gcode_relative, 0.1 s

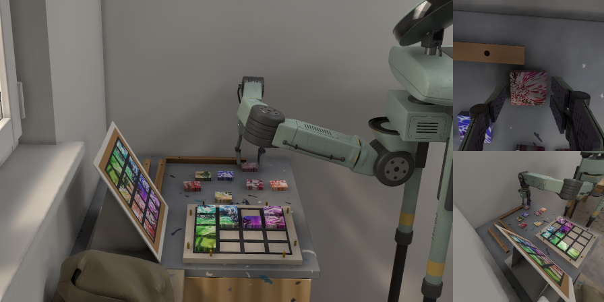R 585 -347 37, 0 0 -100, -100 -7 0, 58. Base. Camera 707 1609 847, -2 -93 -37, -100 1 3

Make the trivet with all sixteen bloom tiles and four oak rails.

G91 G1 X-0.3 Y-0.2 Z-4.1
